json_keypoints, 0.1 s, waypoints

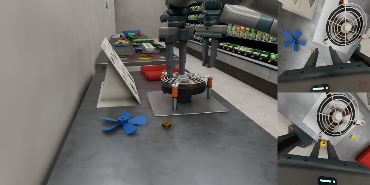R 467 -78 980, 0 0 -100, 81 -58 0, 27. L 583 130 986, 0 0 -100, -62 -79 0, 48. Camera 469 959 1189, 29 -90 -32, -96 -29 -3
{"right": {"points": [467.3, -77.8, 1100.3, 448.3, -64.1, 980.3, 486.6, -91.4, 980.3]}, "left": {"points": [583.2, 129.8, 1106.3, 562.1, 103.1, 986.3, 604.2, 156.5, 986.3]}}

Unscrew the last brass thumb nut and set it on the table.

{"right": {"points": [509.8, -167.0, 1042.3, 504.6, -158.2, 922.3, 514.6, -175.6, 922.3]}, "left": {"points": [572.8, 31.4, 1113.1, 552.1, 4.5, 993.1, 593.3, 58.6, 993.2]}}
